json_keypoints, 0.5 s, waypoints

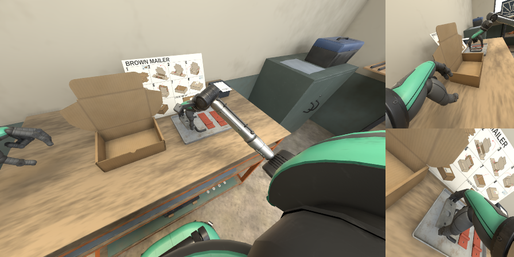R 536 -244 74, 0 -1 -100, 100 8 0, 84, tips 15 -2 125, 24 97 126, 6 97 125, -10 41 57, -22 41 52. L 529 257 141, -15 -53 -83, -62 71 -34, 48, tips 15 -15 124, 24 -78 125, 6 -78 125, -9 -40 66, -21 -39 59. Base. Head -28 40. Camera 135 -39 504, 58 -36 -73, -46 -89 6
{"right": {"points": [535.7, -242.9, 193.6, 483.9, -248.0, 73.6, 587.5, -239.8, 73.5], "thumb": [15.2, -1.9, 124.7], "index": [23.8, 96.9, 125.7], "middle": [6.4, 97.1, 125.2], "ring": [-10.0, 41.0, 57.4], "little": [-21.7, 40.9, 52.2]}, "left": {"points": [547.0, 320.3, 241.6, 508.0, 280.9, 129.9, 550.2, 232.5, 153.0], "thumb": [14.7, -15.0, 124.4], "index": [23.6, -78.2, 125.3], "middle": [6.0, -78.3, 125.2], "ring": [-9.5, -40.1, 65.7], "little": [-21.2, -39.0, 59.5]}, "base": [0.0, 0.0, 0.000], "head": [-0.481, 0.697]}

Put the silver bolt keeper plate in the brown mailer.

{"right": {"points": [472.5, -165.2, 260.7, 436.8, -192.7, 140.8, 507.8, -138.9, 140.5], "thumb": [17.0, 36.3, 122.7], "index": [22.6, 78.5, 127.1], "middle": [6.0, 77.5, 123.4], "ring": [-9.9, 43.6, 55.2], "little": [-21.6, 41.8, 50.5]}, "left": {"points": [546.5, 319.9, 241.9, 507.5, 280.5, 130.1, 549.6, 232.2, 153.2], "thumb": [14.8, -15.1, 124.4], "index": [24.1, -79.0, 125.8], "middle": [5.8, -78.6, 125.2], "ring": [-9.5, -40.2, 65.3], "little": [-20.8, -39.1, 59.0]}, "base": [-0.1, 0.1, 0.000], "head": [-0.479, 0.697]}
